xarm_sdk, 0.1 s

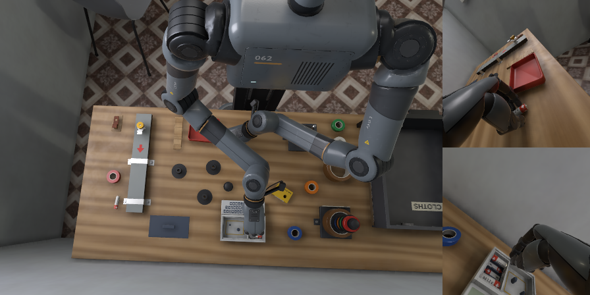R 491 -21 100, 24 0 -97, 97 2 24, 0, tips 17 44 123, 24 53 125, 6 50 124, -13 41 62. L 158 -115 16, 1 -1 -100, -30 95 -1, 17, tips 17 -29 123, 25 -63 125, 6 -63 124, -13 -40 67. Base. Camera 449 -138 1129, -22 -1 -97, -5 100 0
right.set_servo_cartesian([491.4, -20.7, 100.2, 166.1, 0.2, 91.0])
right.set_gripper_position(0)
right.move_thumb(16.8, 43.7, 123.3)
right.move_index(24.0, 53.4, 125.0)
right.move_middle(5.6, 49.6, 123.7)
right.move_ring(-13.3, 41.2, 61.6)
left.set_servo_cartesian([157.6, -115.1, 16.2, -179.4, 0.4, -162.6])
left.set_gripper_position(152)
left.move_thumb(17.1, -29.3, 123.1)
left.move_index(24.9, -62.7, 124.7)
left.move_middle(5.6, -63.3, 124.3)
left.move_ring(-13.1, -40.2, 66.8)
base.move(0.0, 0.0, 0.0)

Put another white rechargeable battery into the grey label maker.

right.set_servo_cartesian([491.7, -21.3, 99.8, 166.1, 0.2, 91.0])
right.move_thumb(16.8, 45.7, 122.3)
right.move_index(24.0, 50.3, 123.9)
right.move_ring(-13.3, 41.2, 60.0)
left.set_servo_cartesian([158.0, -115.0, 13.9, -179.6, 0.4, -162.6])
left.set_gripper_position(89)
left.move_thumb(17.2, -31.5, 123.1)
left.move_index(24.9, -57.7, 124.7)
left.move_middle(5.6, -59.6, 124.3)
left.move_ring(-13.3, -40.0, 66.6)
